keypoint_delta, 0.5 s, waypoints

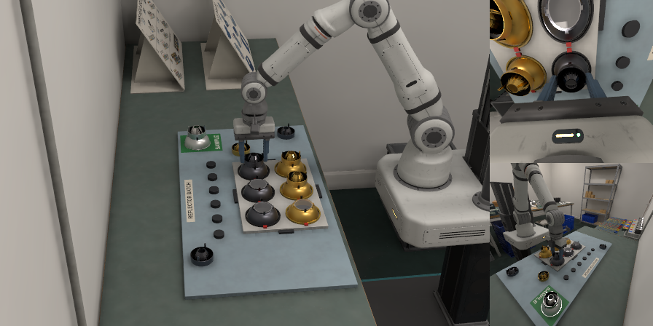R 26 1094 1713, 0 100 0, -99 0 -10, 55. Base. Camera 1166, 0 54 84, 100 0 0

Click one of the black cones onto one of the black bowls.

R500491500487499499512499501 B500500500
